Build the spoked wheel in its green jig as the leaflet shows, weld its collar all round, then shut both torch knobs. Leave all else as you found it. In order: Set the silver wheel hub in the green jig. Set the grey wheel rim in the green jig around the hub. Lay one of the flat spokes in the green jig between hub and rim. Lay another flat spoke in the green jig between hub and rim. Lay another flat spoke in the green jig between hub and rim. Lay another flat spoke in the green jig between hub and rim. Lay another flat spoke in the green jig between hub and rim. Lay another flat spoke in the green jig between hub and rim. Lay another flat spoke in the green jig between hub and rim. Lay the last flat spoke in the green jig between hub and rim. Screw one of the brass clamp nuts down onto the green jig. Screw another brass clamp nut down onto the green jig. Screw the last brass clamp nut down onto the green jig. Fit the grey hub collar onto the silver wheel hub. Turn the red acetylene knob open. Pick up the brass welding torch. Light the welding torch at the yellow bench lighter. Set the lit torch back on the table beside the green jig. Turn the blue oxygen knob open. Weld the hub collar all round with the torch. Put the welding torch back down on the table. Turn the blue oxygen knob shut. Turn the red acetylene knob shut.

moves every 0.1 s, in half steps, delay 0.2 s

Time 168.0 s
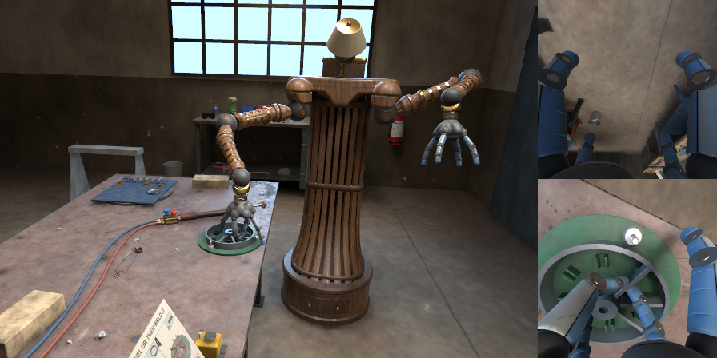C518 R472700641500600500453500412001t500490678i616500677m500511678r385500677e447587733 L697606642498595468574523563195t500610679i610500679m500390679r390500679e759524749

Rt500499500
Rt500499500m500502500
Rt500498499m500502499
Rt500496499m500504499
hold
Ri507500497r493500497
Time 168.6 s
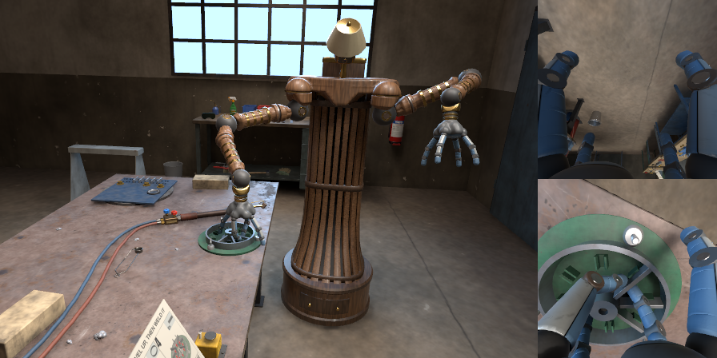C518 R472701641500600500453500412008t500486678i616500677m500514678r385500677e447587733 L697606642498595468574523563195t500610679i610500679m500390679r390500679e759524749

Rt500499501i516500491m500502501r483500491
Rt500499501i517500490r483500491
Ri516500490r487500493
Ri512500492r486500491
Ri508500494r483500489
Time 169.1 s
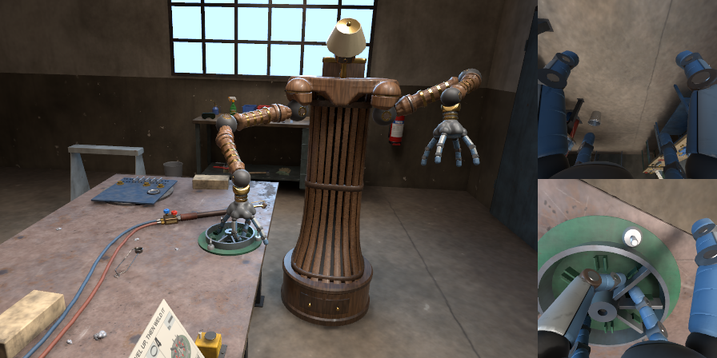C518 R473701641500600500453500412015t500483678i631500669m500517678r379500675e447587733 L697606642498595468574523563195t500610679i610500679m500390679r390500679e759524749

Rr481501487
R495494503r481501487
R493478505r479501486
R493456505r472500479
R499430502i503500498r490500492
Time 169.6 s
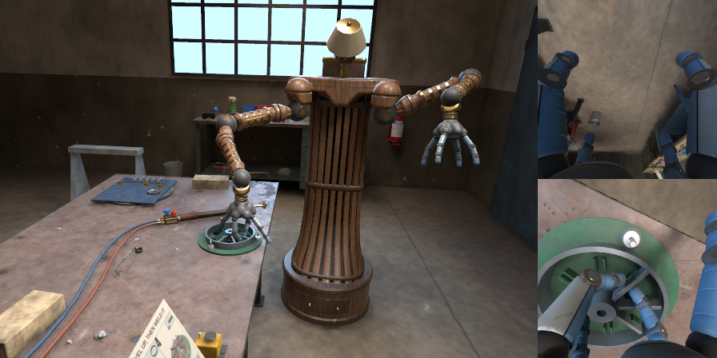C518 R472701641501600499453500412015t500483678i641500661m500517679r368500668e447588733 L697606642498595468574523563195t500610679i610500679m500390679r390500679e759524750

R502410501i504500497r498500498e496448499
R500402503r502500502e495438503
R502406501i502500498e497450503
R500426500e500466500
R499450502e501478498
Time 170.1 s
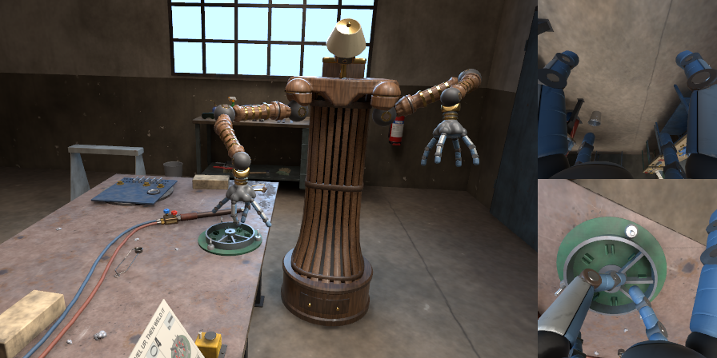C518 R472676641500600499453499412015t500483678i645500659m500517679r354500657e444572737 L697606642498595468574523563195t500610679i610500679m500390679r390500679e759524749

R500476503e503488497
hold
hold
R499498502
hold
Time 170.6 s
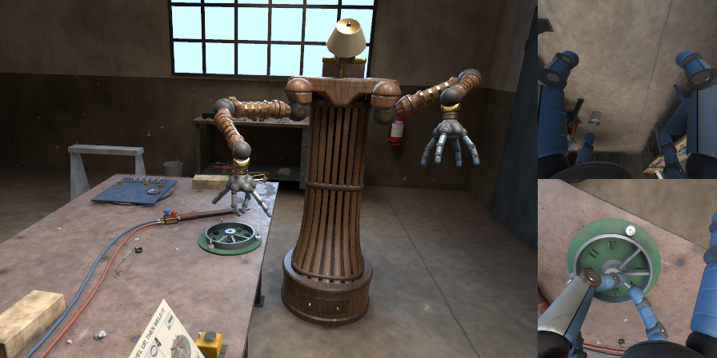C518 R472670641500600500453500412015t500483678i646500657m500517679r354500658e444569737 L697606642498595468574523563195t500610679i610500679m500390679r390500679e759524749

B496499500
B488497501
B480495501
B472493502
B464491502
B457489503
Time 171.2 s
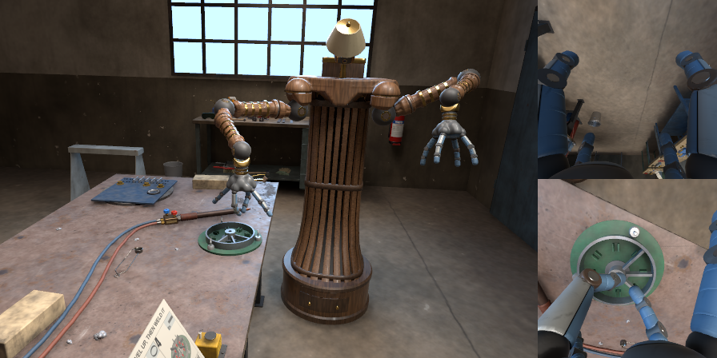C518 R472670645500600500453500412015t500483678i646500657m500517679r354500658e443568742 L697607646498595468574523563195t500610679i610500679m500390679r390500679e759524755

B451488503
B446487504
B442485504
B438484504
B435484504
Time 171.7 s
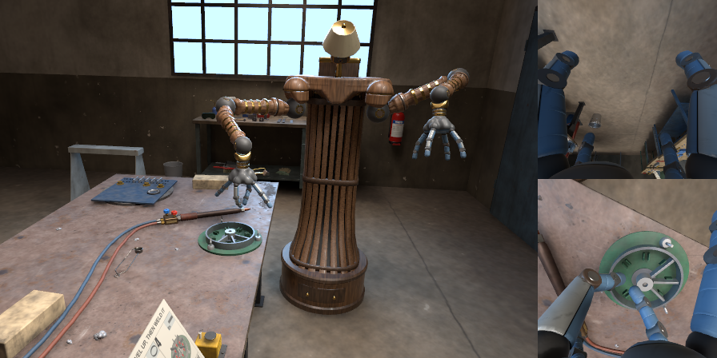C518 R472670669500600500454500411015t500483678i646500657m500517679r354500658e443568765 L697606673499595468574523564195t500610679i610500679m500390679r390500679e758524782

B434483504
B433483505
B434483505
B435484504
B438485504
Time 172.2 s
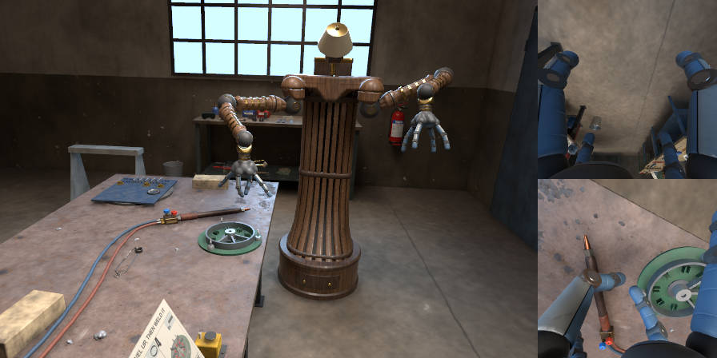C518 R472670708500600500456500410015t500483678i646500657m500517679r354500658e441569806 L697606716499595468572523565195t500610679i610500679m500390679r390500679e755524829

B441485504
B446486504
B451488503
B458490502
B464491502
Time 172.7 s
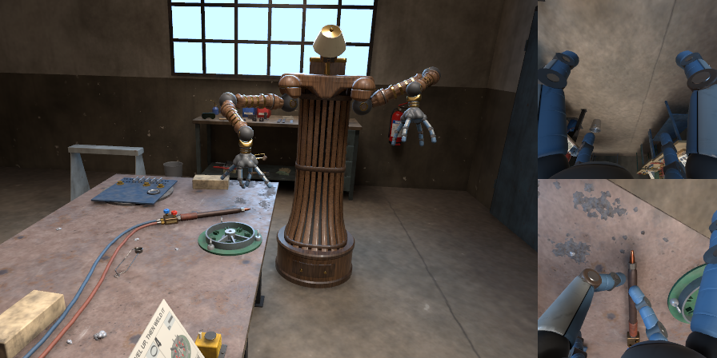C518 R471670737500600500457500410015t500483678i646500657m500517679r354500658e439569831 L696606748500595467571523566195t500610679i610500679m500390679r390500679e753524858

B472493502
B480495502
B488497501
B495498501
B498493502
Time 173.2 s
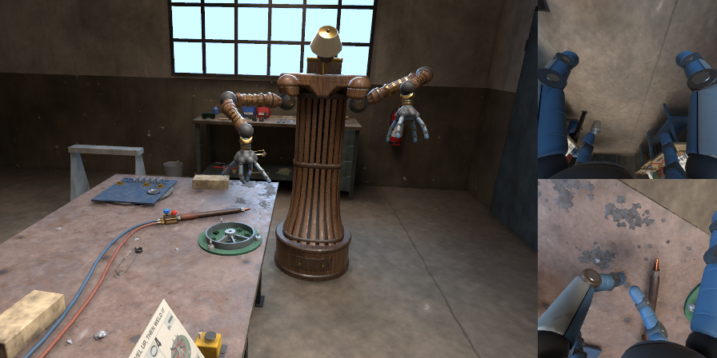C518 R471670754500600500458500409015t500483678i646500657m500517679r354500658e438569848 L696606768500595467571523567195t500610679i610500679m500390679r390500679e751524877

B496484506
B493473511
B491462515
B488453517
B487447520
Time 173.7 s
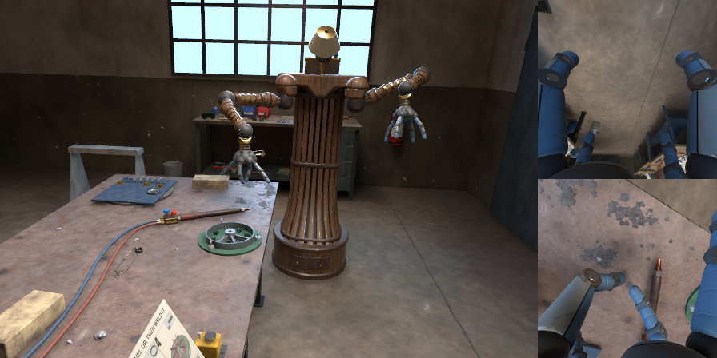C518 R469670755500600500460500408015t500483678i646500657m500517679r354500658e432569850 L693607772500595468570523568195t500610679i610500679m500390679r390500679e746524885

B486442523
B486438524
B485437525
B485437525
B486439523
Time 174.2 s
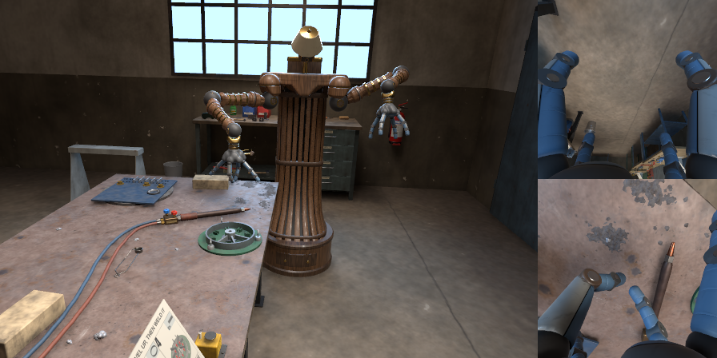C518 R452670756500600500467500406015t500483678i646500657m500517679r354500658e410569847 L675606792503595468564523573195t500610679i610500679m500390679r390500679e719524907

B487444521
B488451520
B490458517
B492467513
B494477509
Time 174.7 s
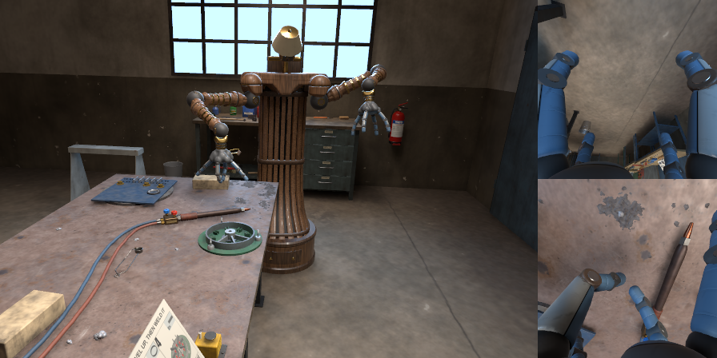C518 R435670756500600500476500403015t500483678i646500657m500517679r354500658e386569842 L654606811506595468557523579195t500610679i610500679m500390679r390500679e689524929

B497488505
hold
hold
hold
hold
